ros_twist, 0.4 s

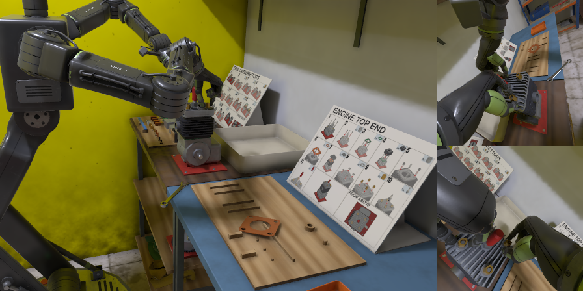R 529 -32 240, 6 8 -100, 95 30 8, 8, tips 15 31 124, 15 63 125, 6 44 73, -10 40 65, -22 39 58. L 460 41 242, 4 -16 -99, -55 82 -16, 8, tips 15 -30 125, 15 -64 126, 6 -43 74, -10 -41 66, -22 -40 59. Base. Camera 113 -1225 559, 34 87 -35, 94 -35 4

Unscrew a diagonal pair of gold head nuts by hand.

right_twist: {linear: {x: 0.000, y: 0.002, z: -0.001}, angular: {x: 0.00, y: 0.00, z: -0.66}}
right_gripper: {position: 0.007}
right_thumb: {thumb_x: 0.000, thumb_y: 0.000, thumb_z: 0.000}
right_index: {index_x: 0.000, index_y: 0.000, index_z: 0.000}
right_middle: {middle_x: 0.000, middle_y: 0.000, middle_z: 0.000}
right_ring: {ring_x: 0.000, ring_y: 0.000, ring_z: 0.003}
right_little: {little_x: 0.002, little_y: 0.000, little_z: 0.005}
left_twist: {linear: {x: 0.001, y: 0.000, z: -0.002}, angular: {x: -0.03, y: -0.02, z: -0.67}}
left_gripper: {position: 0.008}
left_thumb: {thumb_x: 0.000, thumb_y: 0.000, thumb_z: 0.000}
left_index: {index_x: 0.000, index_y: 0.000, index_z: 0.000}
left_middle: {middle_x: 0.000, middle_y: 0.000, middle_z: 0.000}
left_ring: {ring_x: 0.000, ring_y: 0.000, ring_z: 0.000}
left_little: {little_x: 0.000, little_y: 0.000, little_z: 0.000}
cmd_vel: {linear: {x: 0.000, y: 0.000}, angular: {z: 0.000}}
